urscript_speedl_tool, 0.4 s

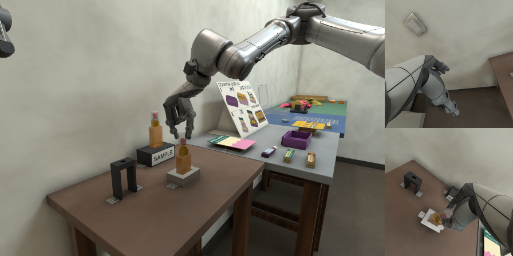R -30 155 566, 11 99 -7, -80 13 58, 12, tips 15 29 134, 17 67 135, 7 49 68, -11 46 60. L -209 -26 196, 0 100 0, 98 0 -20, 104, tips 9 10 133, 25 -112 135, 6 -113 135, -11 -113 131. Camera 292, 0 24 97, 100 -1 0

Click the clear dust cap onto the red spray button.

speedl(in_tool([0.000, -0.006, 0.014, 0.00, 0.00, 0.00]), a=5) # right
rq_move(255) # right
set_thumb([0.000, 0.000, 0.000]) # right
set_index([0.000, 0.000, 0.000]) # right
set_middle([0.000, 0.000, 0.000]) # right
set_ring([0.000, 0.000, 0.000]) # right
speedl(in_tool([0.000, 0.000, 0.000, 0.00, 0.00, 0.00]), a=5) # left
rq_move(0) # left
set_thumb([0.000, 0.000, 0.000]) # left
set_index([0.000, 0.000, 0.000]) # left
set_middle([0.000, 0.000, 0.000]) # left
set_ring([0.000, 0.000, 0.000]) # left
